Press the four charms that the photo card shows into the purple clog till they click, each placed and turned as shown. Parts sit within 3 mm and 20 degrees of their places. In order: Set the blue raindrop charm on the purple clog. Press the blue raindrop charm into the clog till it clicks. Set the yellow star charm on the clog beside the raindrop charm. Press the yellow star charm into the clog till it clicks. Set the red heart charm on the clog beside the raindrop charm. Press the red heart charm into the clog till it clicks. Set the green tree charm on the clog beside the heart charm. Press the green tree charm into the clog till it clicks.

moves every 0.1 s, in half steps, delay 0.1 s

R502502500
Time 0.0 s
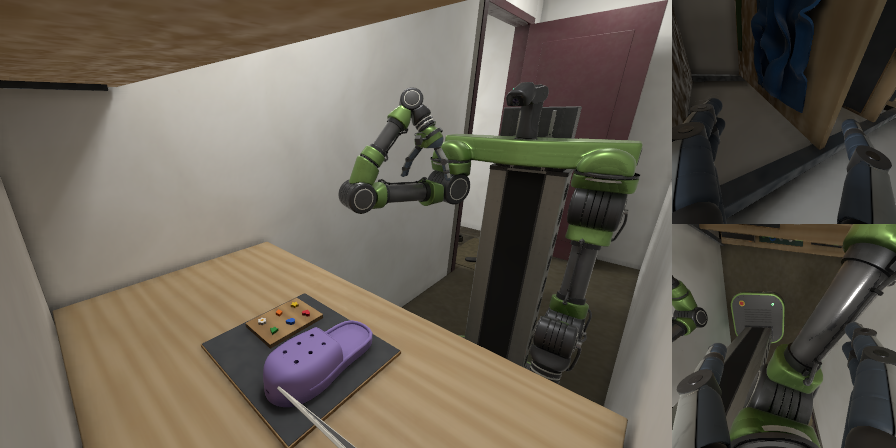C520 R573551513499600498418500557126t500425646i512574647m488574647e517567505 L598667370444554437536584540126t500575645i512426647m488426647e674661456

hold
hold
L501502502
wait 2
L502500500
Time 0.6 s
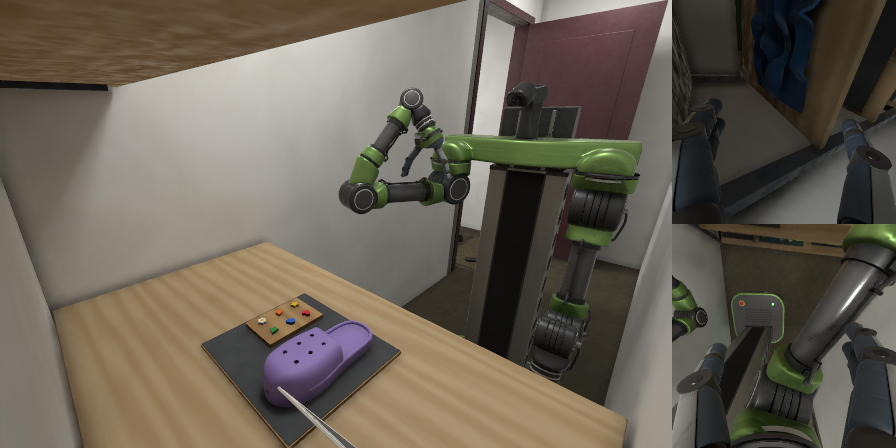C520 R573551512499600498418500557126t500425646i512574647m488574647e517567505 L598667370444554437536584541126t500575645i512426647m488426647e674661456

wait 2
L501502502501498502500t500499500i500501500m500501500
R504498501500498500500 L503504513509494506500t500491500i500509500m500509500
R504496499500496498500 L506504526518488512500t500488500i500512500m500512500
R507494496501494496500 L510504537525482516500t500489500i500511500m500511500
R508492492503492497500 L510506543530478519500t500489500i500511500m500511500
R511488488503488495500 L512506546532476522500t500489500i500511500m500511500
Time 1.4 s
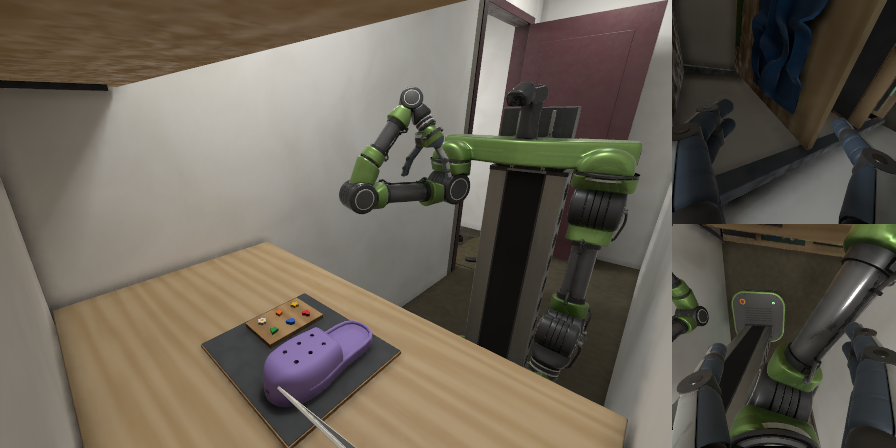C520 R574550512500600499417501555126t500425646i512574647m488574647e517567504 L599668373445556438529582549109t500564646i512438647m488438647e676661457

R512486484504486493500 L511506548532476522500t500489500i500511500m500511500
R515484481504484491500 L511502548532476522500t500489500i500511500m500511500
R517482481504482491500 L511500548532476522500t500489497i500511496m500511496
R517482479504480491500 L512496546532476522500t500489493i500511492m500511492
R517482479506480491500 L512492546532476522500t500488487i500513486m500513486
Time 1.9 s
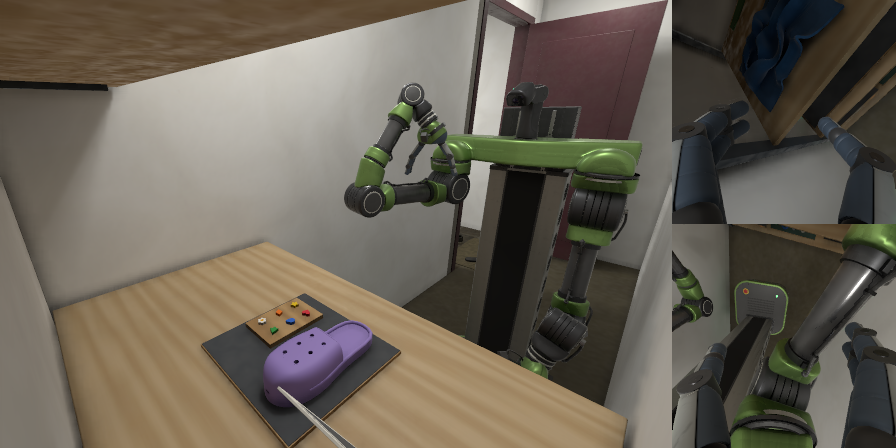C520 R576547508506600502411504546126t500425646i512574647m488574647e522567495 L602668384447562443504570572072t500545644i512456645m488456645e679662461

R517482479506482493500 L511488548531478524500t500488486i500512487m500512487
R517484481506484493500 L511482548531478524500t500489490i500511491m500511491
R516486485504486493500 L511478548533478524500t500489495i500510496m500510496
R513488487503486495500 L512472546532476522500t500490498i500511499m500511499
R511492490503490497500 L510470545532476522500t500496500i500501500m500501500
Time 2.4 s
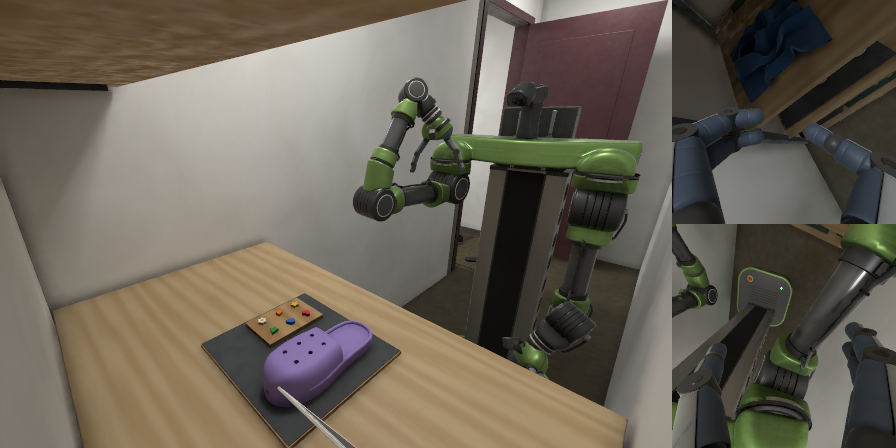C520 R580543504511599507406508535126t500425646i512574647m488574647e528567485 L604665394445566449481550584037t500528630i512474630m488474630e684662466

R508494494503492497500 L510468543530478519500t500493497i500505498m500505498
L507476530521486515500t500497500i500503500m500503500
L504488517t500496500i500505500m500505500
Lt500499501i500501501m500501501
Lt500491496i500506498m500506498
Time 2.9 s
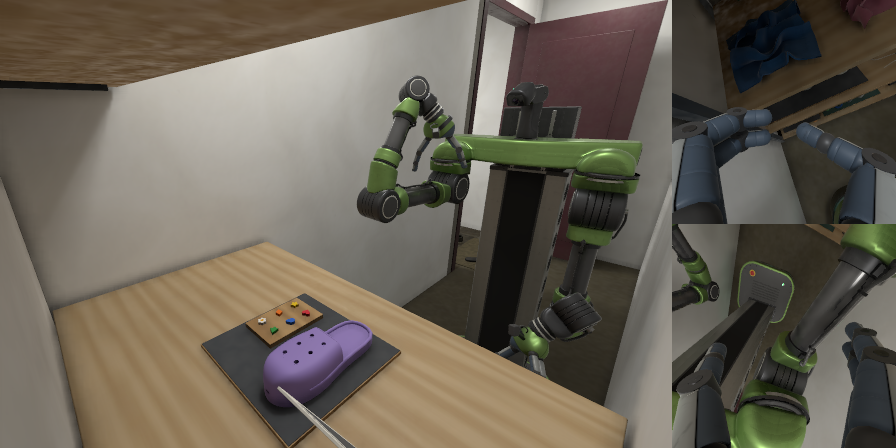C520 R581542503513599509405509530126t500425646i512574647m488574647e531567482 L605660401444568453466533588023t500521629i512480630m488480630e686662469

Lt500498500i500502500m500502500
L502502500500500500500t500494497i500505498m500505498
Lt500503502i500499501m500499501
Lt500503502
R503502503 L502502500
Li500499501m500499501
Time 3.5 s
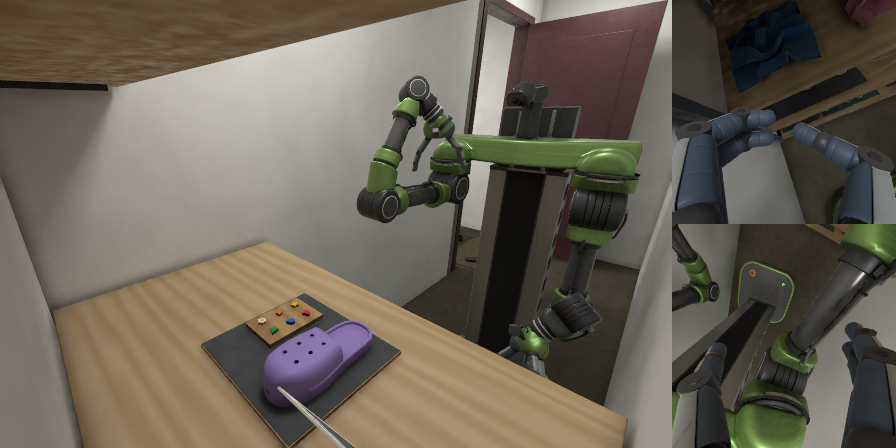C520 R581542503513599509405509530126t500425646i512574647m488574647e531567482 L605660401444568453466533588018t500518629i512483630m488483630e687662470

R503502503 L502502500
R503502503
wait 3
R502500500 L502500500
R502494500e500490500 L502494500e500492500
R502484500e500480500 L502482500e500482500
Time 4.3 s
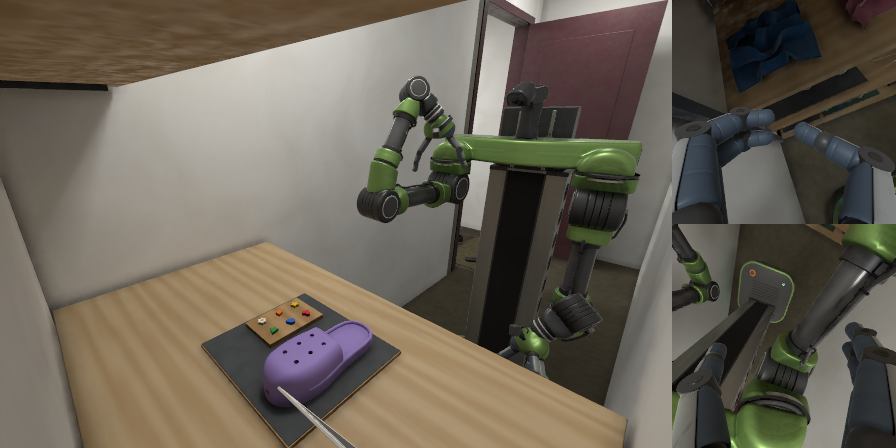C520 R581542503513599509405509530126t500425646i512574647m488574647e531567482 L605660401444568453466533588020t500519629i512482631m488482631e687662470

R501472502e500468500 L501470502e500468500
R501460502e500458500 L501460502e500458500
R501450502e500448500 L500450502e500452500
R501440502e500438500 L500440500e497448495
R501438502e500434500 L500436500e495446495
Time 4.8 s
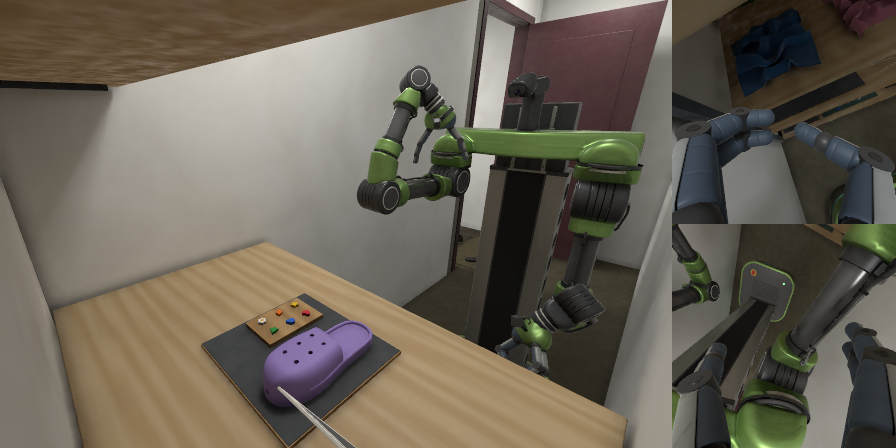C520 R581534503513599509405509530126t500425646i512574647m488574647e531561482 L606652401444568453466533588020t500519629i512482631m488482631e687656470

R501442502e500438500 L502440500e499446498
R501444502e500440500 L501442502e499446498
R502448500e500446500 L501448502e500446500
R502448500e500444500 L502448500e500446500
R502448500e500444500 L502448500e500446500
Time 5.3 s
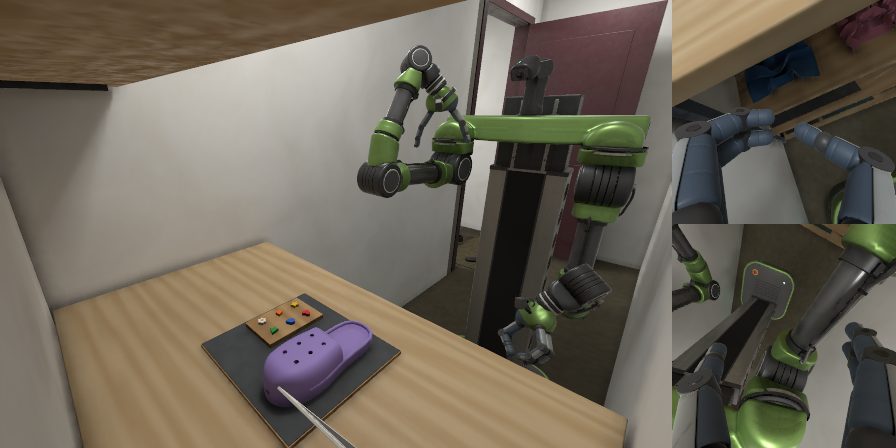C520 R581521503513599509405509530126t500425646i512574647m488574647e531548482 L605640401444568453466533588020t500519629i512482631m488482631e686645469

R501448502e500446500 L502448500e500446500
R501446502e500444500 L501448502e500446500
R501448502e500446500 L500448502e500446500
R501448502e500444500 L500446502e500446500
R503450503e500446500 L502448500e500446500
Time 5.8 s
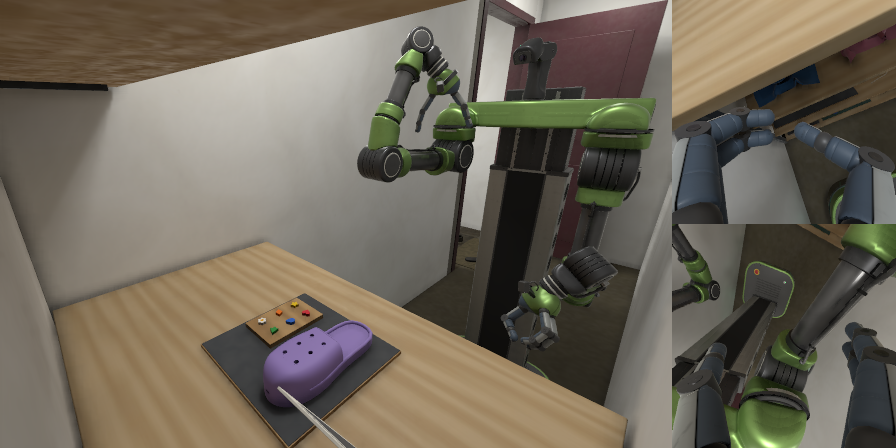C520 R581510503513599509405509530126t500425646i512574647m488574647e531537482 L605628401444568453466533588020t500519629i512482631m488482631e686634469

R503448503e500444500 L502446500e500446500
R502450500e500446500 L502450500e501446502
R502448500e500446500 L502448500e500446500
R502448500e500446500 L502448500e500446500
R501448502e500444500 L501448502e500446500
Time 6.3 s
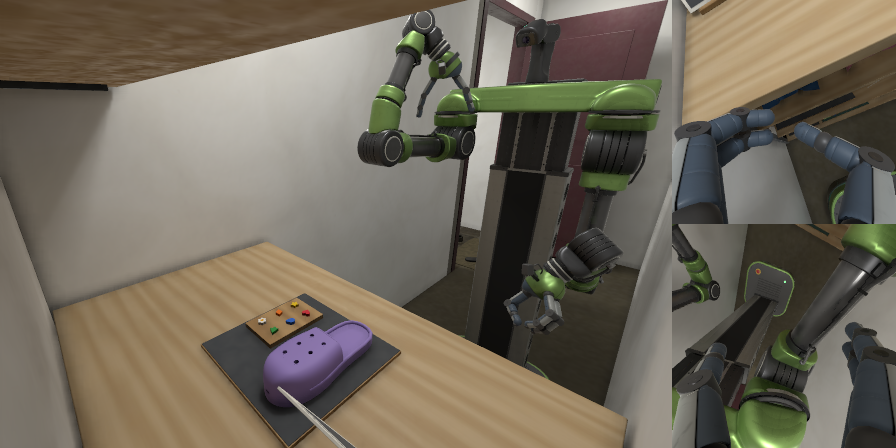C520 R581499503513599509405509530126t500425646i512574647m488574647e531526482 L606617400444568453466533588020t500519629i512482631m488482631e686622469

R501446502e500442500 L500446502e500446500
R501446502e500442500 L500446502e500446500
R501446502e500444500 L502446500e500446500
R501448502e500446500 L502448500e500446500
R501450502e500446500 L502448500e500446500
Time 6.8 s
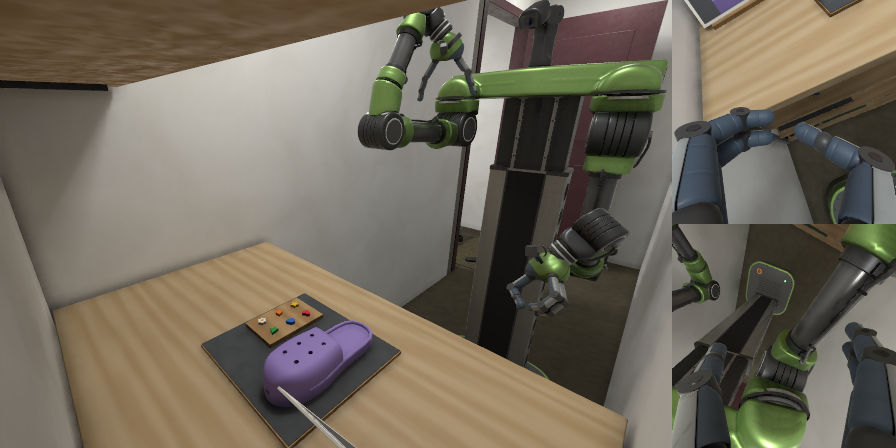C520 R581487503513599509405509530126t500425646i512574647m488574647e531514482 L605606400444568453466533588020t500519629i512482631m488482631e686611469

R503452503e500448500 L501450502e501446502
R503456503e500452500 L501456502e503446505
R502464500e500462500 L501464502e504450507
R502476500 L502476500e503464505
hold
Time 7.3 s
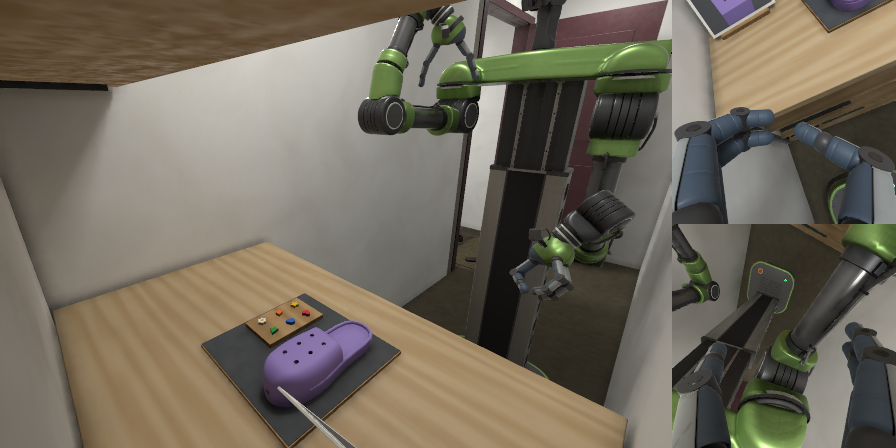C520 R581478503513599509405509530126t500425646i512574647m488574647e531504482 L606596401444568453466533588020t500519629i512482631m488482631e686600469

hold
R501498502
hold
hold
hold
hold
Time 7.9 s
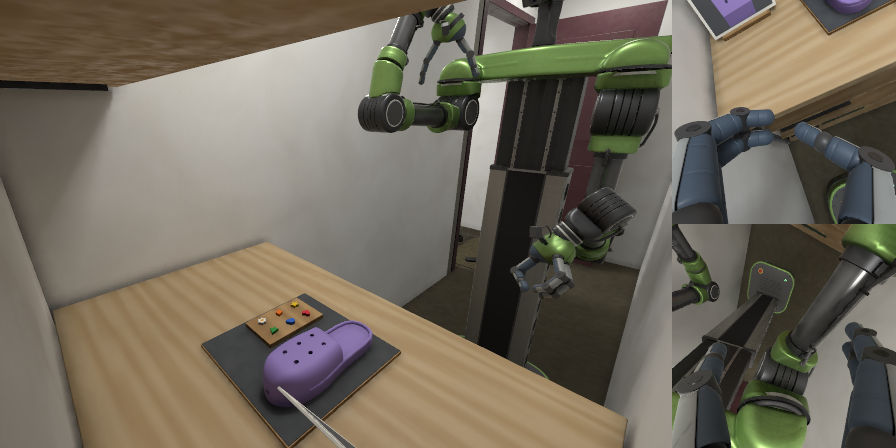C520 R581477503513599509405509530126t500425646i512574647m488574647e531503482 L606595400444568453466533588020t500519629i512482631m488482631e687597470

B502496500
B507488500
B512478500
B517470500
L493500504 B521463500
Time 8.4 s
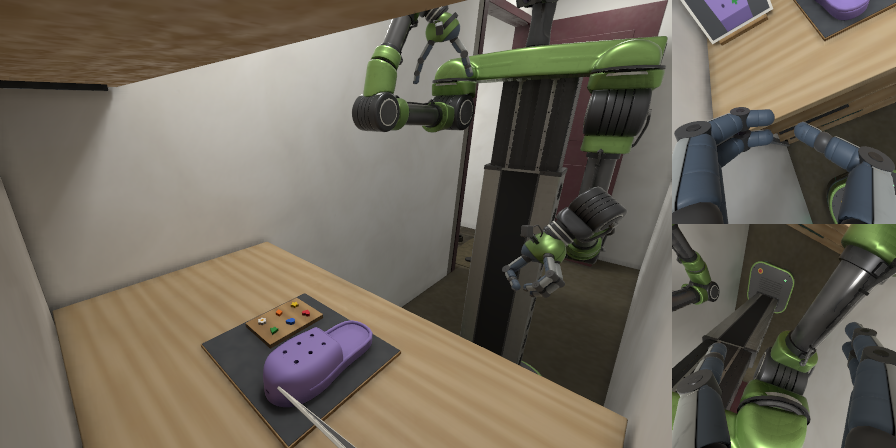C520 R575477504512599509405509530126t500425646i512574647m488574647e526502483 L599595402444568453466533588020t500519629i512482631m488482631e681597471

B524457500
B527451500
B530447500
B532444500
B532442500
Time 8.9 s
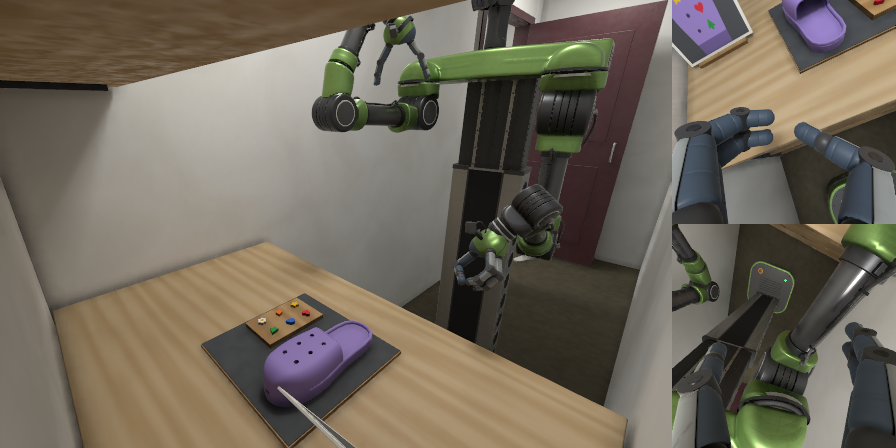C520 R545477511512599509405509530126t500425646i512574647m488574647e498502489 L569595409444568453466533588020t500519629i512482631m488482631e654597477

B532441500
B532442500
B531445500
B529448500
B527453501
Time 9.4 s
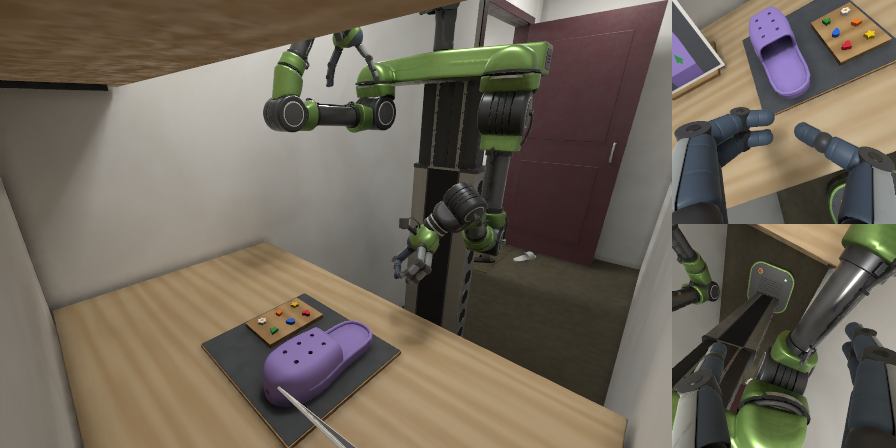C520 R509477519513599509405509530126t500425646i512574647m488574647e462502497 L533595417444568453466533588020t500519629i512482631m488482631e618597485

B524459501
B519465500
B515472499
B511481500
B506490500
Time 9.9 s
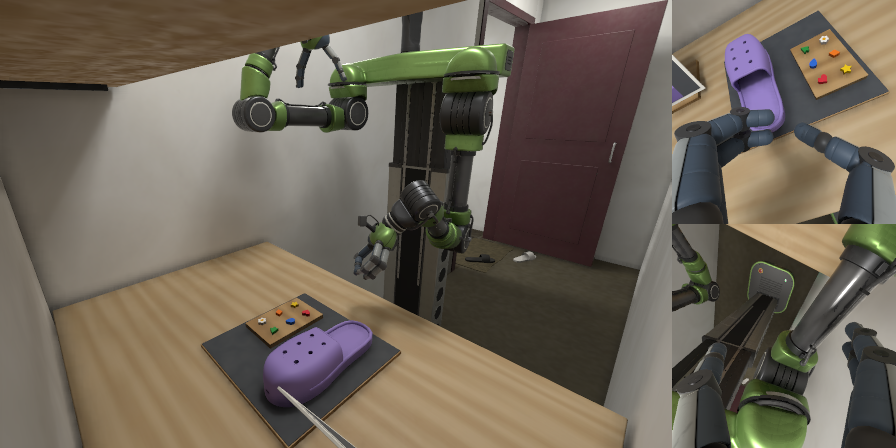C520 R487477524513599509405510530126t500425646i512574647m488574647e438502502 L512595421444568453466533588020t500519629i512482631m488482631e594597490

hold
hold
hold
hold
hold
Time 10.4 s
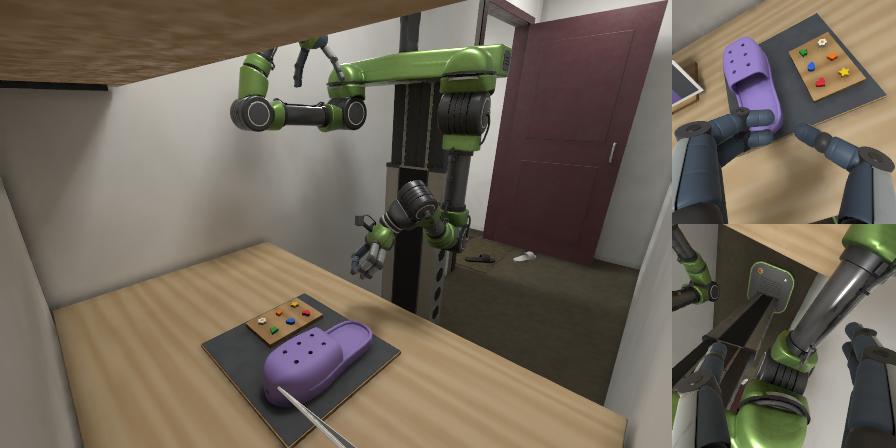C520 R486477524512599509405509530126t500425646i512574647m488574647e436502502 L510595421444568453466533588020t500519629i512482631m488482631e591597491

hold
hold
hold
L484510496508494494500
L464520494517488488500
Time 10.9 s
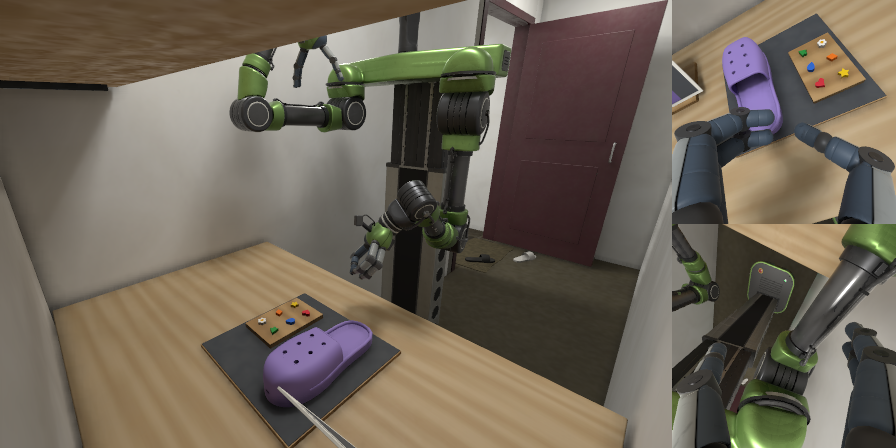C520 R485477524513599509405509530126t500425646i512574647m488574647e435502502 L510595421444568453466533588020t500519629i512482631m488482631e591597491

L447528490524482483500
L441532488529480480500
L437534487532478479500
L437534487532478479500
L437534487532478479500
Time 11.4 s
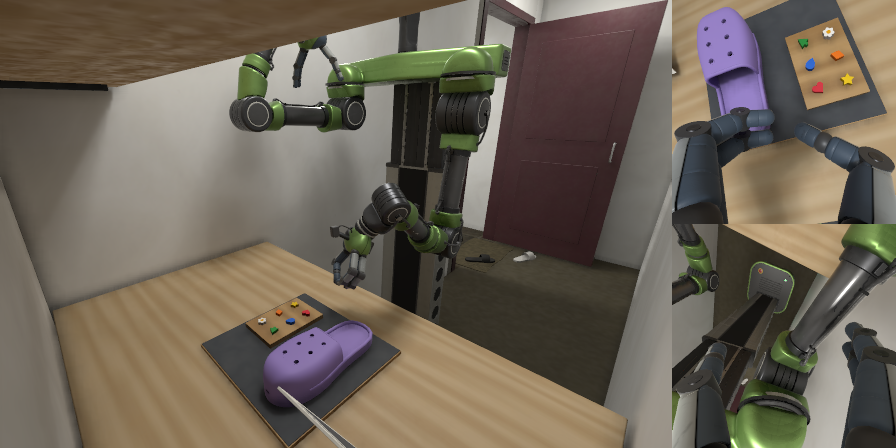C520 R485477524513599509405509530126t500425646i512574647m488574647e435502502 L500601419458581459459523588020t500519629i512482631m488482631e581596480

L438534486532478479500
L438534486532478479500
L436534485532478479500
L437536487530478478500
L437536487530478478500
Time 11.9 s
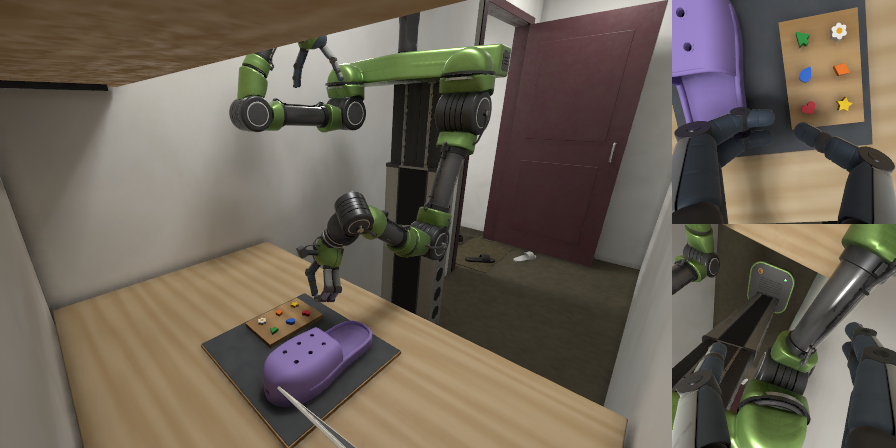C520 R485477524513599509405509530126t500425646i512574647m488574647e436502502 L487608417478594475447510584020t500519629i512482631m488482631e567592468

L437536487530478478500
L438534486529478480500
L445530487526480484500
L455524490522484487500
L472514496514490491500
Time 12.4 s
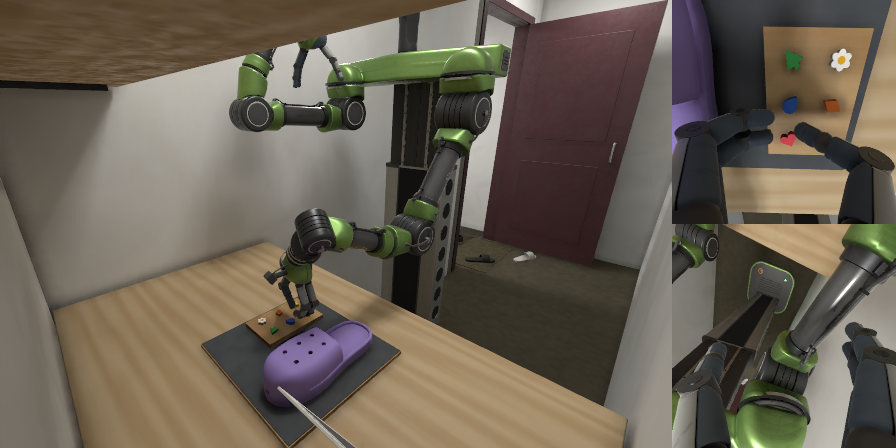C520 R485477524513599509405509530126t500425646i512574647m488574647e435502502 L474616414496600494435502576020t500519629i512482631m488482631e552583458

hold
hold
L502502500
hold
hold
L502514500
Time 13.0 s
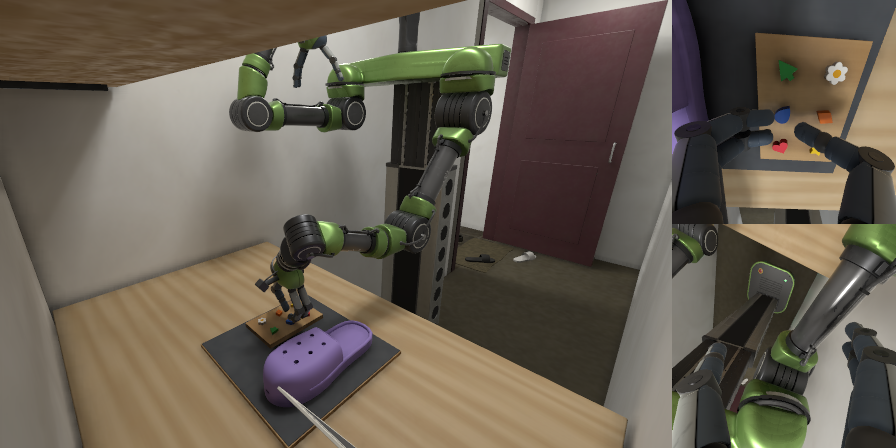C520 R485477524513599509405509530126t500425646i512574647m488574647e435502502 L471618413500600500432500573020t500519629i512482631m488482631e548580454

L501526502
L501532502
L501530502
L501520502
L501512502
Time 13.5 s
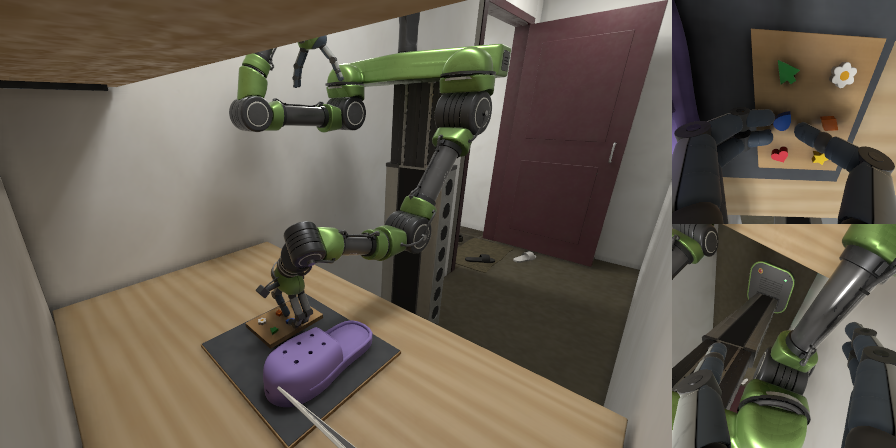C520 R485477524513599509405509530126t500425646i512574647m488574647e435502502 L471622413500600500432500574020t500519629i512482631m488482631e548580455

hold
Lt500496500i500504500m500504500
L502502500i500505500m500505500
Lt500495500i500505500m500505500
Lt500495500i500505500m500505500
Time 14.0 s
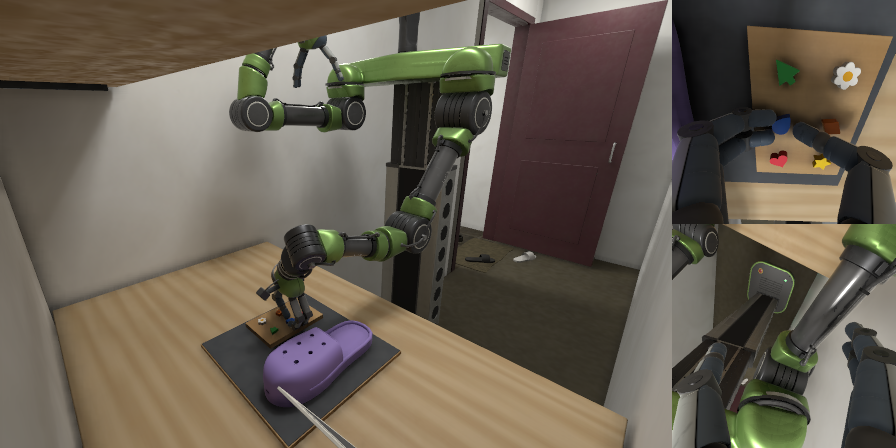C520 R485477524513599509405509530126t500425646i512574647m488574647e435502502 L471623414500600500432500574015t500517629i512485631m488485631e549580455

Lt500496500i500505500m500505500
Lt500501501i500500499m500505500
Lt500499499i500502499m500501499
hold
hold
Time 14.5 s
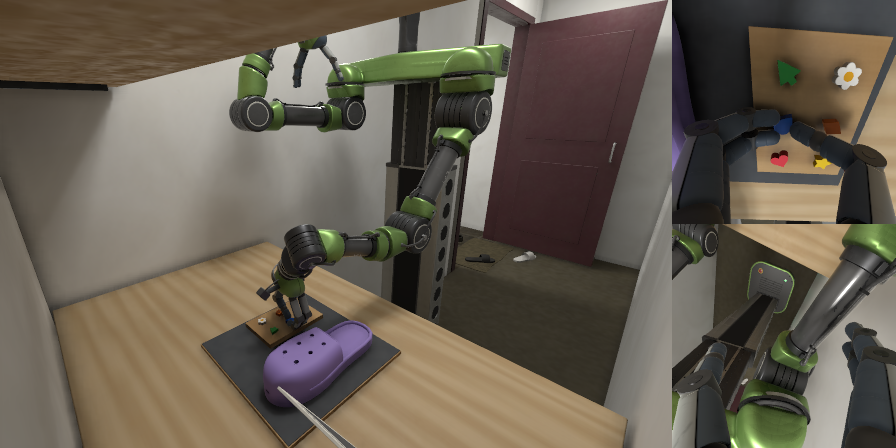C520 R485477524513599509405509530126t500425646i512574647m488574647e435502502 L471623413500600500432500573009t500514630i512487631m488489631e549580455

L502496500i500501499
L502488500
L502476500
L500466500
L502452490500492500500
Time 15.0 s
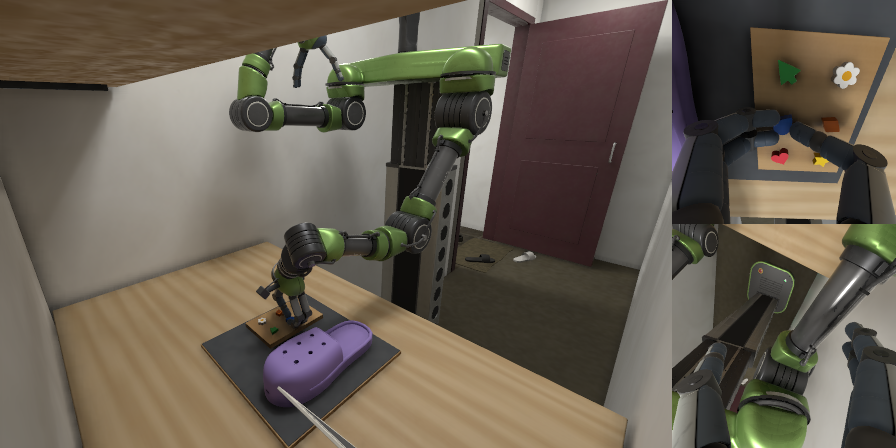C520 R485477524513599509405509530126t500425646i512574647m488574647e435502502 L471621413500600500432500573009t500514629i512487631m488489631e549580455

L503442478500482500500
L505430454500472500500
L508428432500464500500
L509436408500460500500
L511450392500458500500
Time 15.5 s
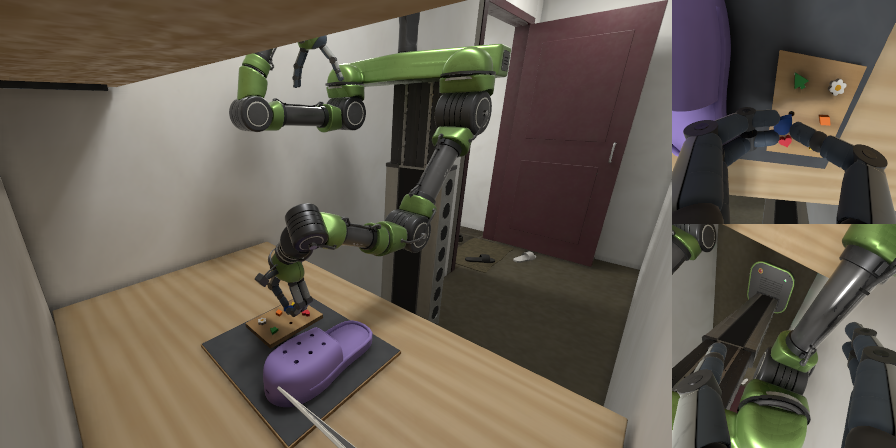C520 R485477524513599509405509530126t500425646i512574647m488574647e435502502 L471609407500600500423500564009t500514629i512487631m488489631e547577451

L513466384500458500500
L513480382500458500500
L511490390500460502500
L510496404500466502500
L509500424498474501500
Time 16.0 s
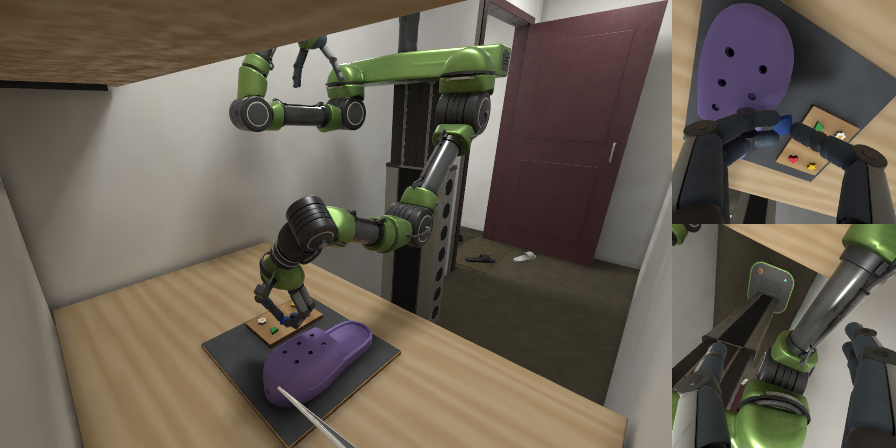C520 R485477524513599509405509530126t500425646i512574647m488574647e435502502 L473602384500600501407500538009t500514629i512487631m488489631e545568439

L507500444498480500500
L506500466
hold
hold
hold
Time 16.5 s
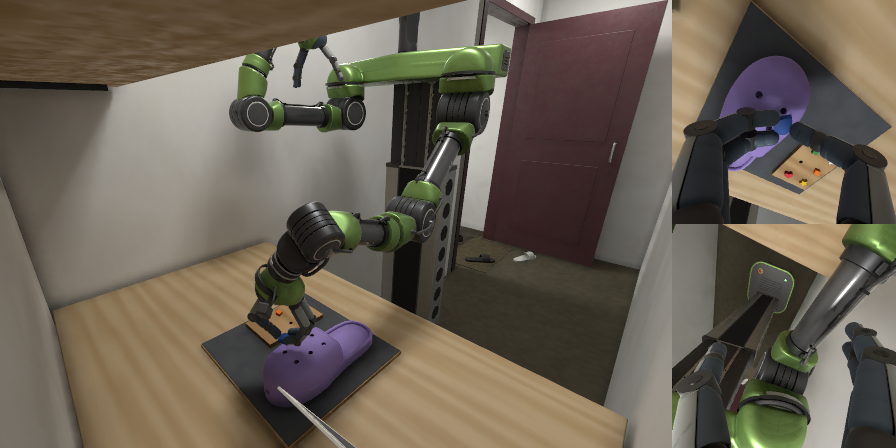C520 R485477524513599509405509530126t500425646i512574647m488574647e435502502 L474602372500600500403500525009t500514629i512487631m488489631e545563433

hold
hold
hold
L499500504
hold
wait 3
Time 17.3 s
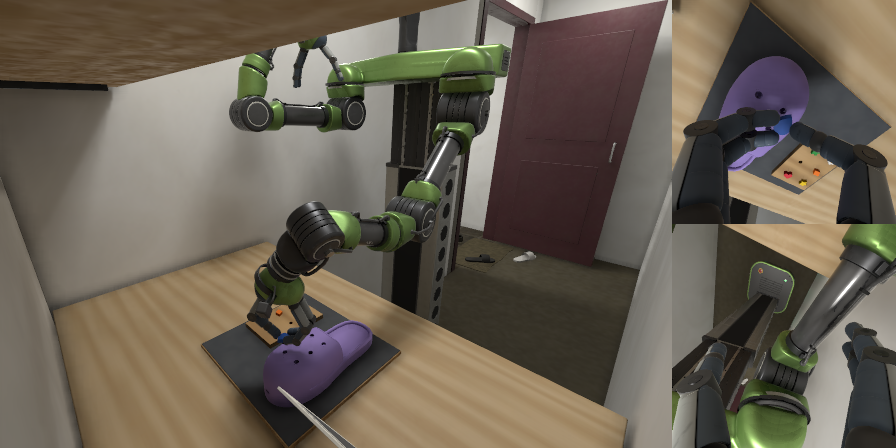C520 R485477524513599509405509530126t500425646i512574647m488574647e435502502 L474602372500600500403500525009t500514629i512487631m488488631e545563434

L501514502500496500500
L503526503500492500500
L503532505
L503528503
L501522502
L502520500
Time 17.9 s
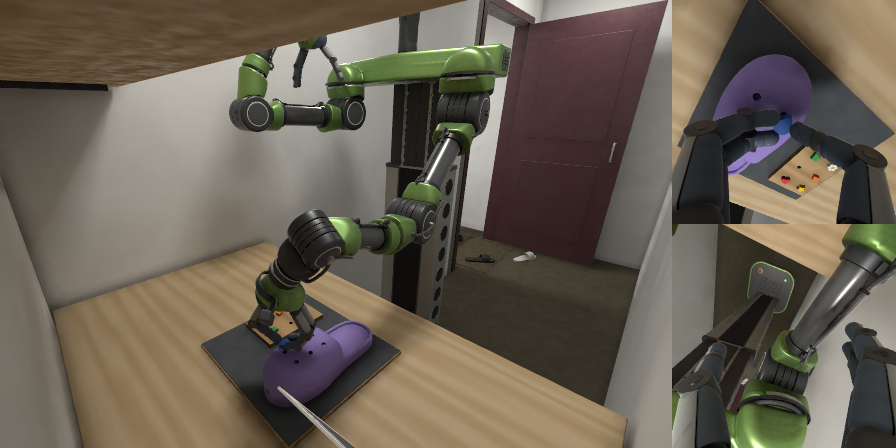C520 R485477524513599509405509530126t500425646i512574647m488574647e435502502 L474606373500600500402500522009t500514629i512487631m488488631e545565435

hold
L501508502
hold
hold
hold
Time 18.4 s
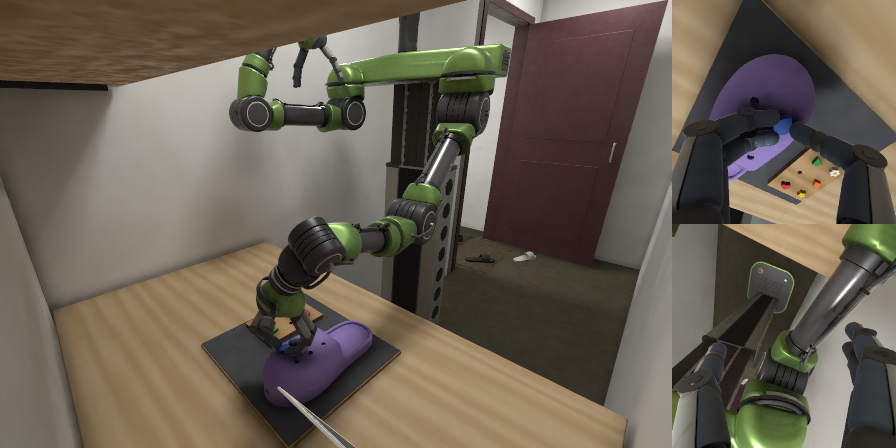C520 R485477524513599509405509530126t500425646i512574647m488574647e435502502 L474608372500600500402500522009t500514629i512487631m488489631e546565435

Lt500499500i500501500
Lt500501500i500501500m500501500
Lt500502500i500498500m500498500
Lt500503500i500497500m500497500
Lt500503500i500497500m500496500
Lt500501500i500497500m500496500
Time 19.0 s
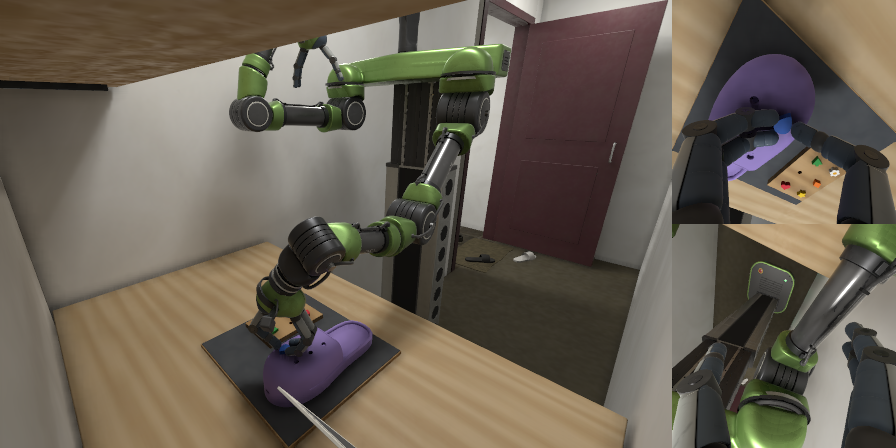C520 R485477524513599509405509530126t500425646i512574647m488574647e435502502 L474608373500600500402500522012t500516629i512486631m488487631e546565435

hold
hold
L502492500499500498500
L502476500497500493500t500501500
L506468499496500489500
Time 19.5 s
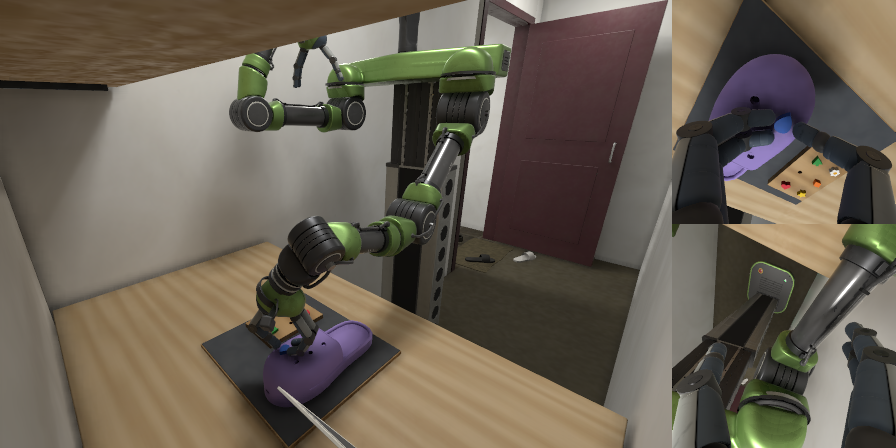C520 R485477524513599509405509530126t500425646i512574647m488574647e435502502 L474608372501600500402501521017t500517629i512483631m488483631e546565435

L513476499496500483500
L519488496497500479500
L521494497495500476500
L519502496496500481500
L513512499
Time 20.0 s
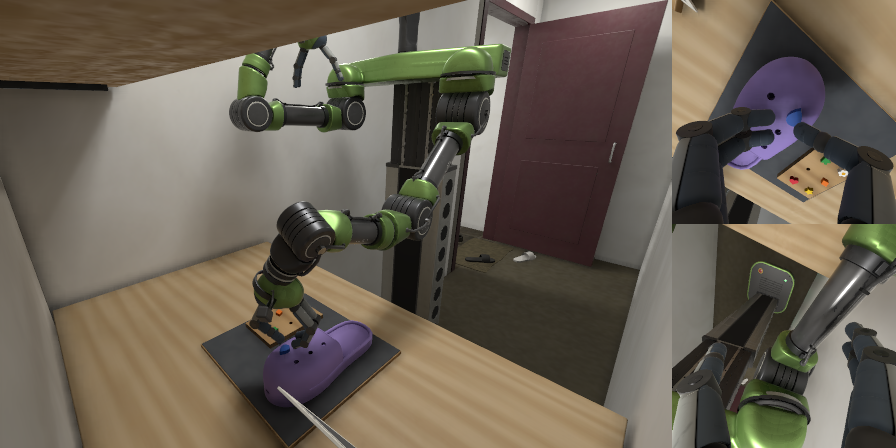C520 R485477524513599509405509530126t500425646i512574647m488574647e435502502 L477604372512599497403513521018t500518629i512483631m488483631e543562434

L506526499
L502540500499500498500
L501548502
L503552503
L506552501t500504505
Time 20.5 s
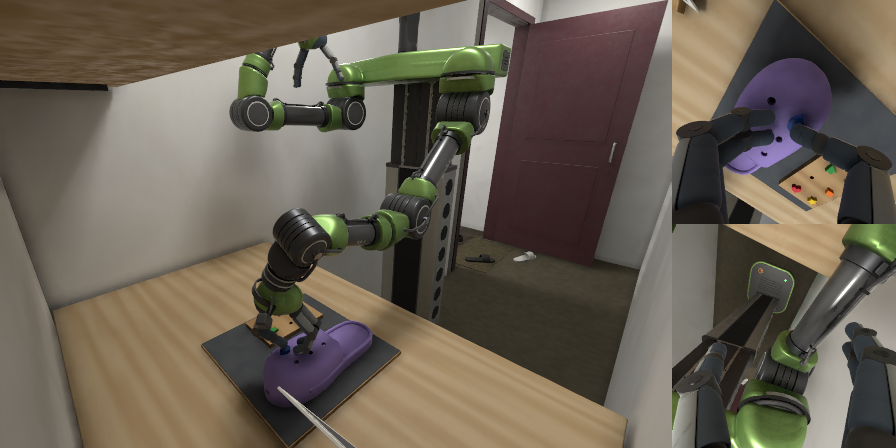C520 R485477525513599509405509530126t500425646i512574647m488574647e435502502 L478608371517598495404517521013t500513625i512483631m488483631e542562434

L508546500t500507508
Lt500510511
L515540499t500514513
L516516500t500516514
L516476500t500519515
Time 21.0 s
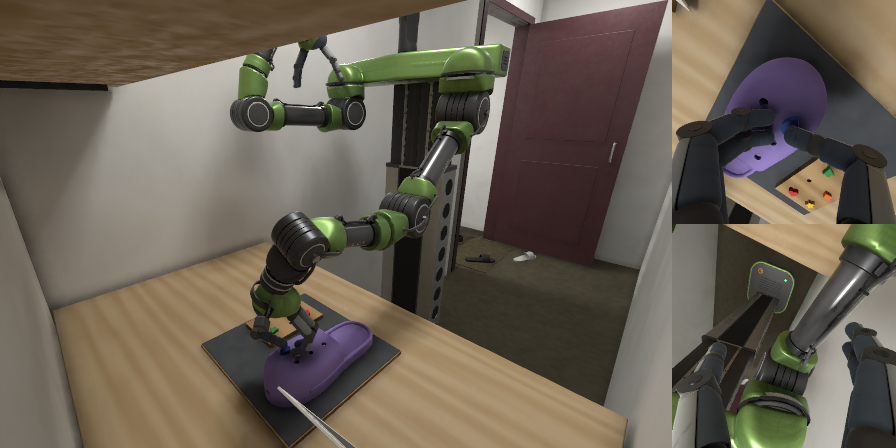C520 R485477525513599509405509530126t500425646i512574647m488574647e435503503 L476609372516599495404517521009t500509622i512483631m488483631e541561434

L515458499t500520515
L508466500t500518511
hold
L501490504t500505501
Lt500492495
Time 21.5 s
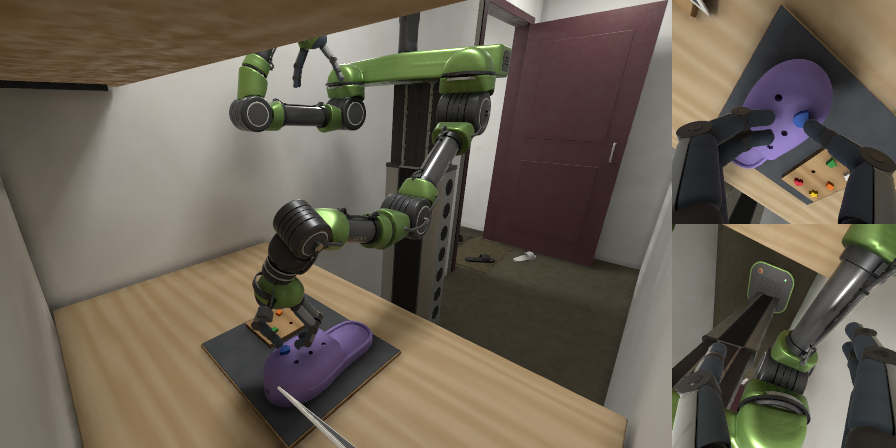C520 R485477524513599509405509530126t500425646i512574647m488574647e436502502 L479603371518598496404518521030t500530638i512483631m488483631e542561434

Lt500488493
Lt500489493
hold
L501500504t500500498i500498500m500498500
L498500526500498502500
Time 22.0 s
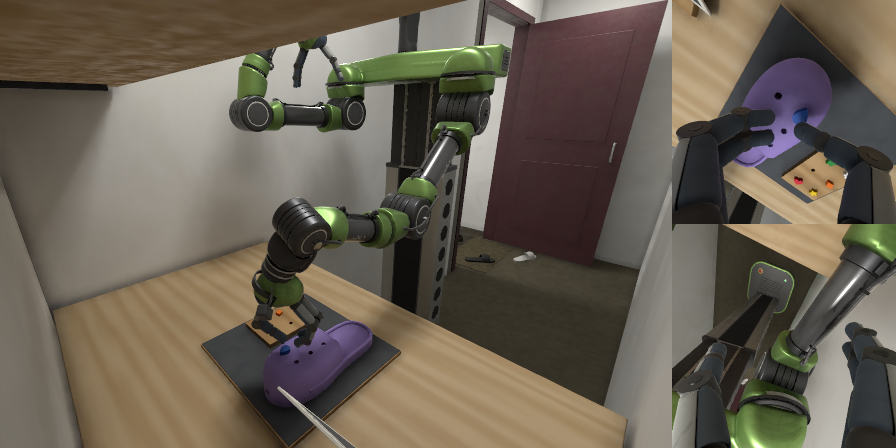C520 R485477524513599509405509530126t500425646i512574647m488574647e435502502 L479603371518598496404518521018t500518630i512483631m488483631e541561434

L494500552501498504500
L491500584501498506500
L487502608502496509500
L485502628502496511500
L485502636504496511500
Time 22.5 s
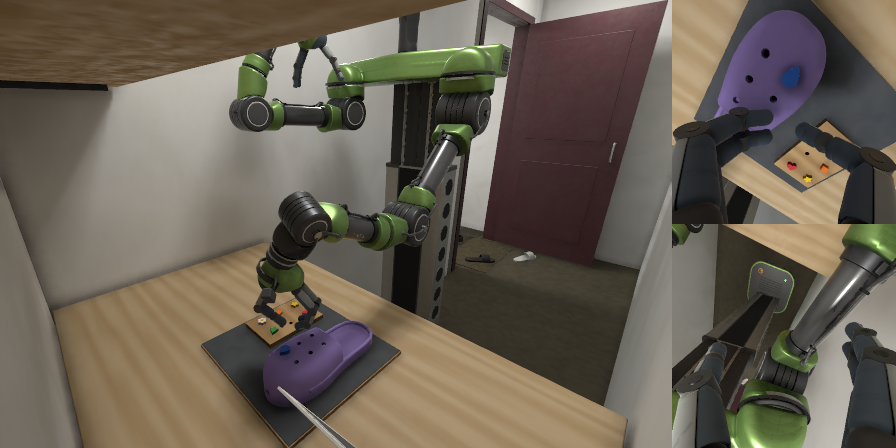C520 R485477524513599509405509530126t500425646i512574647m488574647e435502502 L476603385514599497403514519022t500520629i512481631m488482631e543569441

L484504640504496511500
L484508640504496511500
L484520638504496511500
L484534632504496511500
L485550616502496509500
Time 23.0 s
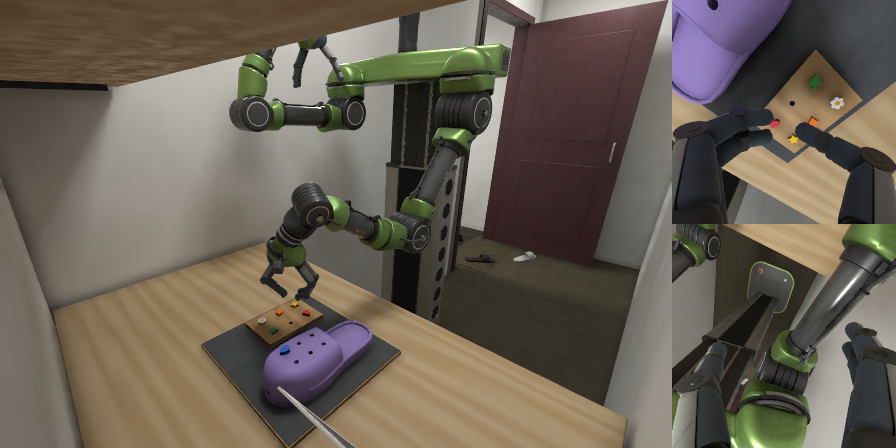C520 R485477524513599509405509530126t500425646i512574647m488574647e435502502 L473604414506600498402506517022t500520629i512481631m488482631e549582458

L488560594502496509500
L493562566503496507500
L496554542503498507500
L499536522
hold
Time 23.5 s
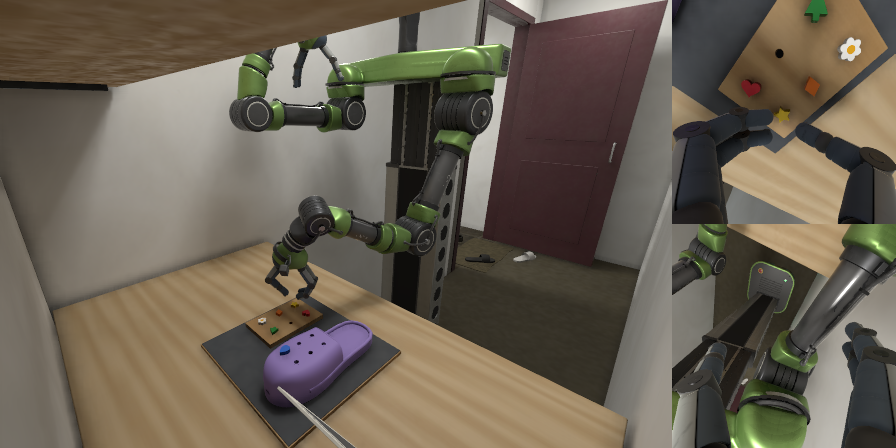C520 R485477524513599509405509530126t500425646i512574647m488574647e435502502 L470615430501600500401501514022t500520629i512481631m488482631e557589469

hold
hold
L502502500
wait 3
L502502499
hold
hold
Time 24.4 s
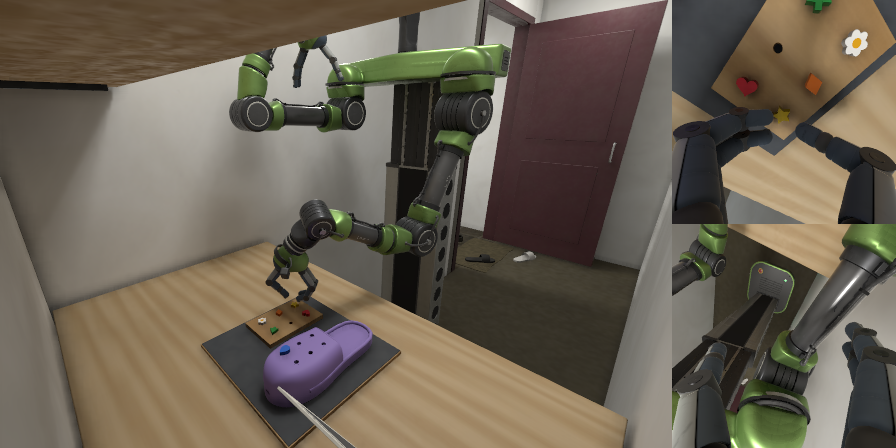C520 R485477524513599509405509530126t500425646i512574647m488574647e435502502 L470617431500600500401500515022t500520629i512481631m488482631e558589470

hold
L501514502500498500500
L500528502
L500536502
L500532502
L502522500
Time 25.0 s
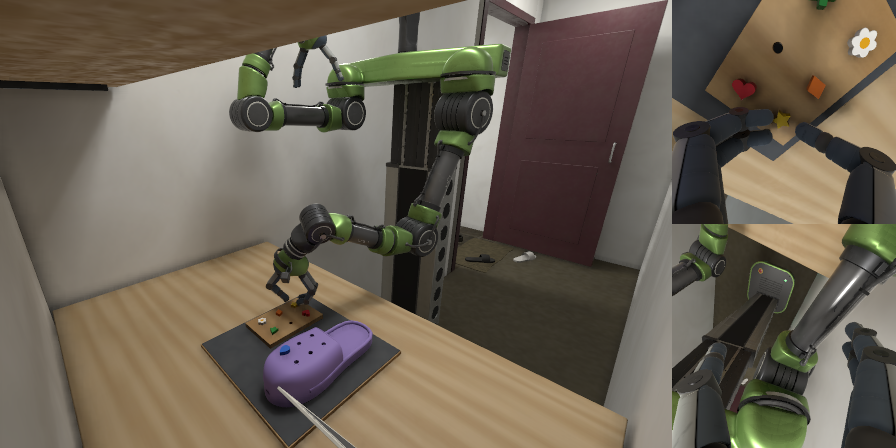C520 R485477524513599509405509530126t500425646i512574647m488574647e435502502 L470621431500600500401500514022t500520629i512481631m488482631e559590471

hold
hold
Lt500496500i500505500m500504500
Lt500495500m500505500
Li500506500m500505500
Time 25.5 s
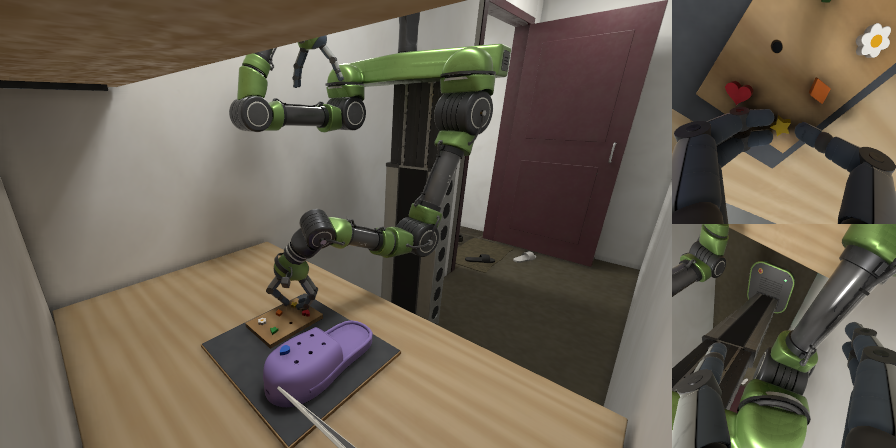C520 R485477524513599509405509530126t500425646i512574647m488574647e435502502 L470623431500600500401500514018t500518629i512483631m488483631e559590471

Lt500495501i500506500m500505500
L501502502t500495501i500506500m500505500
Lt500499499i500501499m500501499
L501502502i500502498m500501498
L501498502
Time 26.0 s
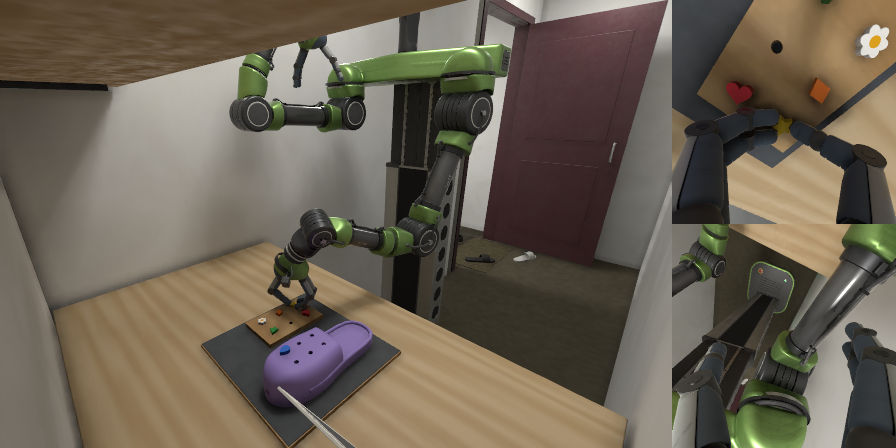C520 R485477524513599509405509530126t500425646i512574647m488574647e435502502 L470623430500600500401500514011t500515631i512487632m488487632e559590471

L500488502
L500476502m500501500
L500466500
L505452489500498500500t500499500m500501500
L506440475500494500500
